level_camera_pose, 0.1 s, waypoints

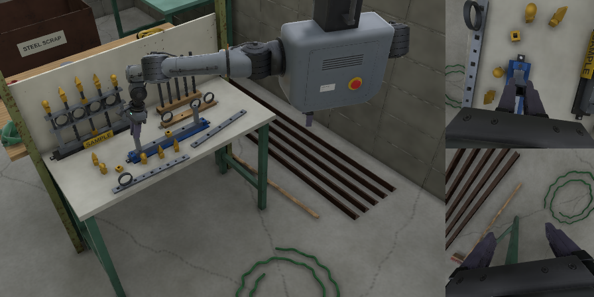R 355 1247 1623, 0 100 0, 2 0 -100, 94. L -444 1129 1402, -21 97 -15, -60 0 80, 19. Base. Camera 1260, -3 66 75, 100 5 0
R589812656500600500502500400094 L389782601479597485440500580019 B500500500

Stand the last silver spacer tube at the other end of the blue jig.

L389784601479597484441500581035
